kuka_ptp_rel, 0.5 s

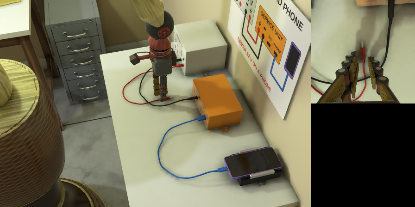R joints 2 25 34 97 0 24 6, 546 -20 34, 0 0 -100, -14 -99 0, 20. Torso joints 260. Camera 263 -816 921, 21 64 -74, 94 -35 -3

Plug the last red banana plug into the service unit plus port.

PTP_REL {A1 0.16, A2 1.03, A3 0.58, A4 -0.49, A5 1.01, A6 -1.27, A7 -1.30}
